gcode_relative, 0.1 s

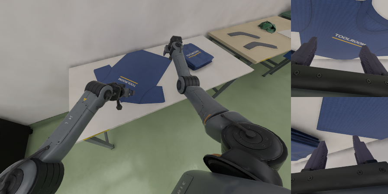R 631 -777 931, 42 -38 -82, 67 74 0, 57. L 576 -239 930, 33 -52 -79, 84 54 0, 94. Base. Head -46 57. Camera 209 -50 1465, 38 -39 -84, -72 -70 0

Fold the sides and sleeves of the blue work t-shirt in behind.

T1 G91 G1 X0.3 Y-0.1 Z-11.4
T2 G91 G1 X0.2 Y-0.1 Z-11.2
